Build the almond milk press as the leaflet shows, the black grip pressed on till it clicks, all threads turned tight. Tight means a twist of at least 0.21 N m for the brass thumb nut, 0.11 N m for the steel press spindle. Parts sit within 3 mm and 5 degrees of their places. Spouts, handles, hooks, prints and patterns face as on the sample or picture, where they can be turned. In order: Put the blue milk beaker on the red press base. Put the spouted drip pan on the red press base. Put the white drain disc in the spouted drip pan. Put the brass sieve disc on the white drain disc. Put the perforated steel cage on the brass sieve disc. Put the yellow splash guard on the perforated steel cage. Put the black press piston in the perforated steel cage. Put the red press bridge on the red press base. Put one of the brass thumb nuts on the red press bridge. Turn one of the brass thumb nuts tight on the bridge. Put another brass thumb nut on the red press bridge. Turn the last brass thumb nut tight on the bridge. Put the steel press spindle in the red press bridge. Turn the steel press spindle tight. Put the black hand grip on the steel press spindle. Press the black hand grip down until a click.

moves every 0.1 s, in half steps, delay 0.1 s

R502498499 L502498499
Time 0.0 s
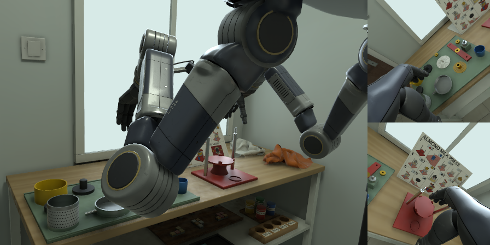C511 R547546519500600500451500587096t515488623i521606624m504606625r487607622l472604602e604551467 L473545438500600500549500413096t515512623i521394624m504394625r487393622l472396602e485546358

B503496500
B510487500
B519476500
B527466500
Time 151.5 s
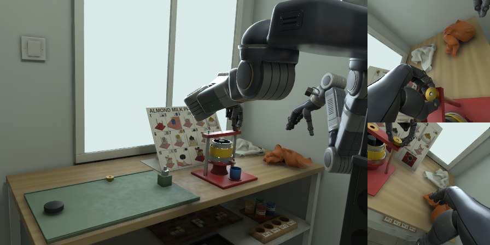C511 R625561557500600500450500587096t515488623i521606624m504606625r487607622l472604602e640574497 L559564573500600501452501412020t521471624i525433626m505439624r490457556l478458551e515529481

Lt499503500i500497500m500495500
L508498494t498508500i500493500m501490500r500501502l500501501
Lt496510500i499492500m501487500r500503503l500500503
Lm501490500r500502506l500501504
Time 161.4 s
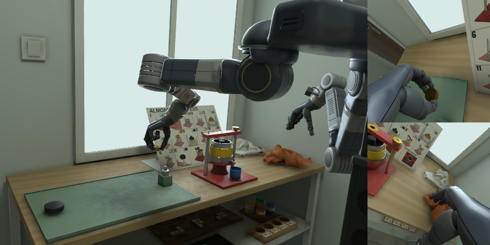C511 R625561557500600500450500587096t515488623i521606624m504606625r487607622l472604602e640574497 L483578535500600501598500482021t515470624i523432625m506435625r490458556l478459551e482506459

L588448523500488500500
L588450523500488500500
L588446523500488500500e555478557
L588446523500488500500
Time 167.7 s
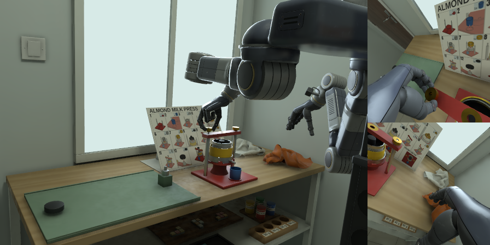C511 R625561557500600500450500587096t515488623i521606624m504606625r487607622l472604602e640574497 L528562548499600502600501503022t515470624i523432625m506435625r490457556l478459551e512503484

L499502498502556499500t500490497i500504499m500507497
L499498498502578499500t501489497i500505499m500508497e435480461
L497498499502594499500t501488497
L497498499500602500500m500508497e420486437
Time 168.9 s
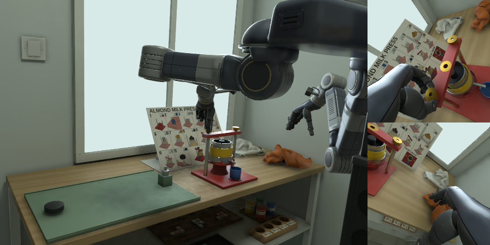C511 R625561557500600500450500587096t515488623i521606624m504606625r487607622l472604602e640574497 L527563548503600500478501402022t515470624i524432625m506435625r490457556l478459551e479505455

L500500500501570502500
L500498500503570501500
L500498500502560499500t499489497i499503499
L501500497500534500500t499488496i499504499m500506497
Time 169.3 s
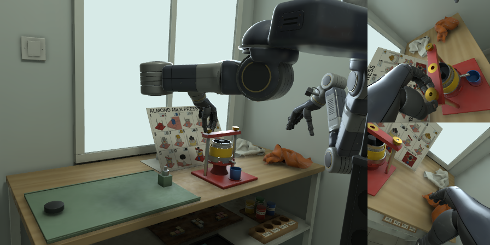C511 R625561557500600500450500587096t515488623i521606624m504606625r487607622l472604602e640574497 L527563548503600499433501426022t516471624i524432625m506436625r490457556l478459551e482514458

L501498497t499487496m500507497
hold
Lt499492498i500502500m500505499
Lt499495499m500503499
Lt500499500i500501500m500501500
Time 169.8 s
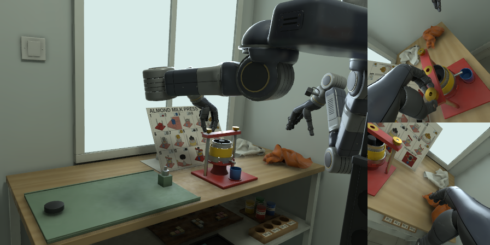C511 R625561557500600500450500587096t515488623i521606624m504606625r487607622l472604602e640574497 L527563548503600499426501432023t515471624i524432626m506435625r490457556l478459551e483515459

Lt500501500i500499500m500499500
Lt500502500i500497500m500498500
Lt500503500i500496500m500496500
Lt500506500i500495500m500494500r500501501l500500501
Lt500514500i500488500m500486500r500502504l500500503
Li500491500l500501503
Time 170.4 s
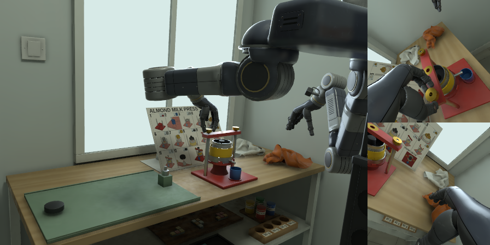C511 R625561557500600500450500587096t515488623i521606624m504606625r487607622l472604602e640574497 L527563548502600499426501432034t515476624i524426626m506429625r490458556l478459552e483514459

Lr500501507l501502505
Lr500501505l500501503
Lr500500504l500500503
Lt500501500r500500502l500500502
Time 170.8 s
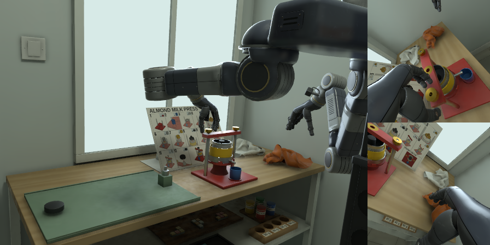C511 R625561557500600500450500587096t515488623i521606624m504606625r487607622l472604602e640574497 L527563548502600499426501432053t515487624i524419626m506419625r490459563l478460556e483514459

L505502502r500500502
L522506515502500504500m501500500e515496520
L530508524502498504500l501500501e521492528
L515504529502490504500e518490525
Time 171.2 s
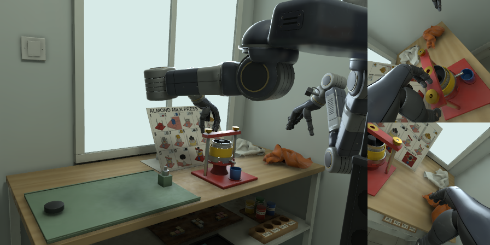C511 R625560557500600500450500587096t515488623i521606624m504606625r487607622l472604602e640574497 L530564551501600499427500432054t515488624i524419626m506419625r490459565l478460558e485514463

L496500530503480501500
L496498530502478499500t499493500l500501501
L508498527502478499500t499491500
L519498518500476500500t500490500
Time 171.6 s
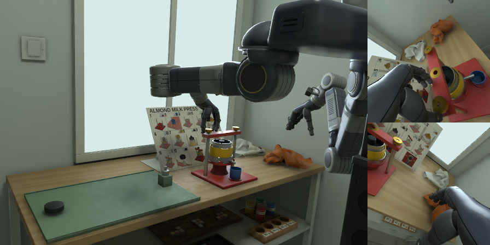C511 R624560557500600500450500587096t515488623i521606624m504606625r487607622l472604602e640575498 L529564557500600500437500423060t514493624i524419626m507419625r490460566l479461559e488512465

L525496507500476500500t502490500
L528496494502478499500t505492500
L528498484502478499500t508495500
L519500474500476500500t510501501e492474492
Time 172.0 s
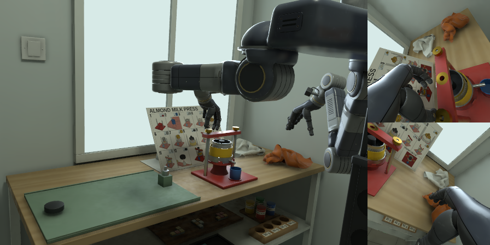C511 R625561558500600500450500587096t515488623i521606624m504606625r487607622l472604602e640575498 L534564559500600501450501413046t509480623i524419626m507419625r490460566l479461560e487509466

L504502470500474500500t509507501e485474487
L487502471500476500500t506509501e486476484
L475502478499476498500t502508501
L467498488500476500500t498506501
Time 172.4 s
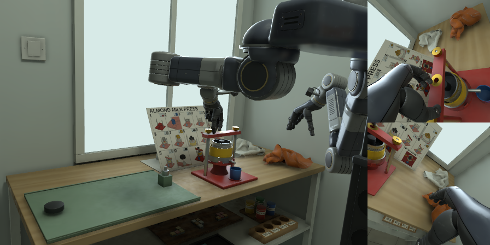C511 R625561557500600500451500587096t515488623i521606624m504606625r487607622l472604602e640575498 L534564554500600500467500406050t521484624i524419626m507419625r490460566l479461560e485503462

L463498496500478500500t495505500
L463498505500478500500t493503500
L463498516501476502500t491500500
L473498523501478502500t490495500
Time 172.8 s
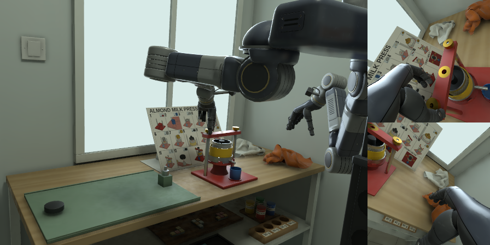C511 R625560557500600500450500587096t515488623i521606624m504606625r487607622l472604602e640574498 L528564554501600500482500402060t522494625i524419626m507419625r490460566l479461560e483501460

L487498525500478500500t492491499
L502498525500478500500t497490499e523488527
L514498518500478500500t500492499
L523498507500478500500t503495500
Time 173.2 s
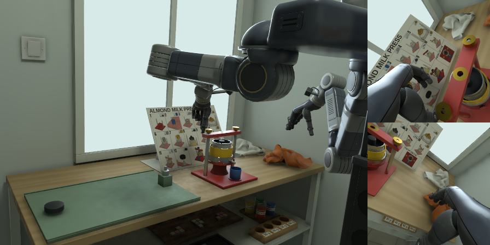C511 R624561558500600500450500587096t515488623i521606624m504606625r487607622l472604602e640574497 L524564559500600500501500400055t509489624i524419626m507419625r490460566l479461560e487498465

L528498499500478500500t506496501
L530498489500478500500t509500501
L525500478500476500500t510505502
L515502469500476500500t510511502
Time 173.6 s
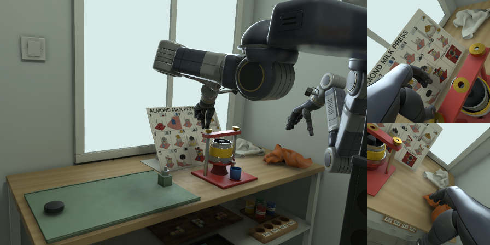C511 R624561558500600500450500587096t515488623i521606624m504606625r487607622l472604602e640574497 L528564560500600500516500401042t509476623i524419626m507419625r490460566l479461560e490497468

L498504466500476500500t506515502e498486495
L479502468500476500500t502514500
L469500474500478500500t499509500
L465500485500478500500t496505500
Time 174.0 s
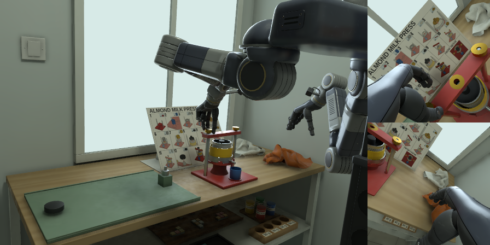C511 R625560557500600500451500587096t515488623i521606624m504606625r487607622l472604602e640574497 L527564554501600501536500407056t522490625i524419626m507419625r490460566l479461560e489493466

L463500494500478500500t494501500
L469498503498478501500t494496500
L475498513499478503500t494492500
L487498521501478502500t496490500e524500525
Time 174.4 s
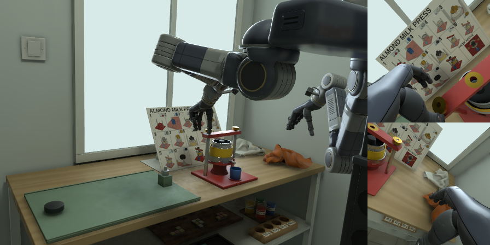C511 R625561557500600500450500587096t515488623i521606624m504606625r487607622l472604602e640574497 L520564553500600500551500414064t515498624i524419626m507419625r490460566l479461560e490494467

L499498522500478500500t500488500e526500526
L513498520500478500500t504488500e533504531
L524498516502476499500t507491500e536504532
L533500505502476499500t510496500
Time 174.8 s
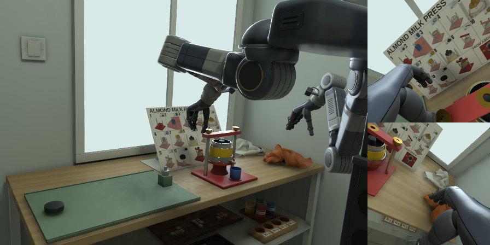C511 R624561557500600500450500587096t515488623i521606624m504606625r487607622l472604602e640574497 L519564557499600500565501424050t507484623i524419626m507419625r490460566l479461560e496494473

L534500494500478500500t510502501
L531502480499478498500t508508501
L519502470499478498500t505511501
L506502463500478500500t500512501
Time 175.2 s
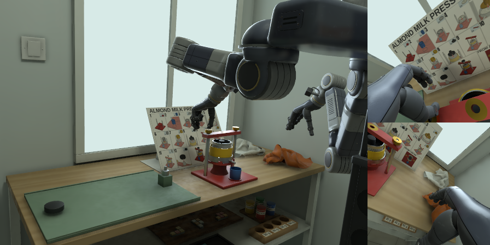C511 R625561558500600500451500587096t515488623i521606624m504606625r487607622l472604602e640574497 L524564556500600501577500437045t520478623i524419626m507419625r490460566l479461560e500494476

L492502462500478500500t497511501
L480500465498478501500t494509501e496494495
L472500471498478501500t491505500e496494495
L468500481500478500500t490499500e497500499
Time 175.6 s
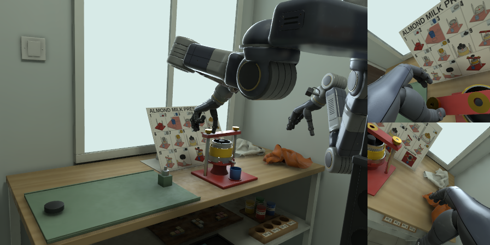C511 R625561557500600500451500587096t515488623i521606624m504606625r487607622l472604602e640574497 L522564550500600501587501451061t522495624i524419626m507419625r490460566l479461560e499493475

L469500494500478500500t492495500
L475500507500478500500t495491500
L483500516500478500500t499490500
L493498523500476500500t503488501
